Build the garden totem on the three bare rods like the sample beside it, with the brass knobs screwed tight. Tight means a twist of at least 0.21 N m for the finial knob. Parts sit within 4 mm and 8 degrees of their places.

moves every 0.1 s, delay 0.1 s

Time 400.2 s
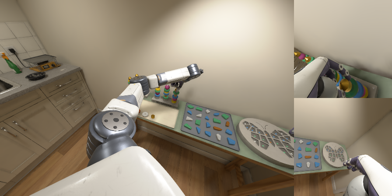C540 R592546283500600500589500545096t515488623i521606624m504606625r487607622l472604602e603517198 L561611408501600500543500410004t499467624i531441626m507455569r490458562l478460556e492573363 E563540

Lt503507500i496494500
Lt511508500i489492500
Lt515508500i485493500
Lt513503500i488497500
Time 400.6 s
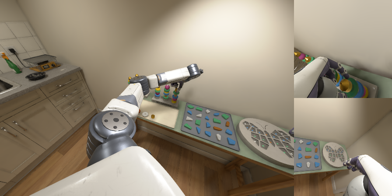C540 R592546283500600500589500545096t515488623i521606624m504606625r487607622l472604602e604517198 L561611408501600500543500410016t505475624i524433626m507455569r490458562l478460556e492573363 E563540

Lt508496499i494505499
Lt504487498i500513497
Lt502483497i502517496
Lt498485497i502516496
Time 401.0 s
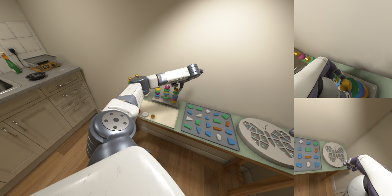C540 R592546283500600500589500545096t515488623i521606624m504606625r487607622l472604602e604517197 L561611408501600500543500410014t515474624i516435625m507455569r490458562l478460556e492573363 E563540

Li502516496
Lt497485496i504516495
Lt497484496i505517495
Lt497483497
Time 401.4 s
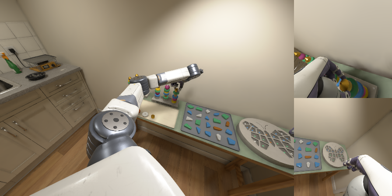C540 R592546283500600500589500545096t515488623i521606624m504606625r487607622l472604602e603517197 L561611408501600500543500410013t511473624i518435626m507455569r490458562l478460556e491573363 E563540

Lt499482497i503517495
Lt500481497i501517495
Li500518495
Lt503482497
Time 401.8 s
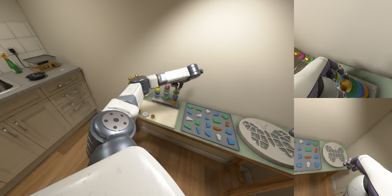C540 R592546283500600500589500545096t515488623i521606624m504606625r487607622l472604602e603517198 L561611408501600500543500410008t504469624i526439626m507455569r490458562l478460556e491573363 E563540

Lt496498500i503503500
Lt495501500i504499499
Lt496503500i504498499
Lt501505500i499495500
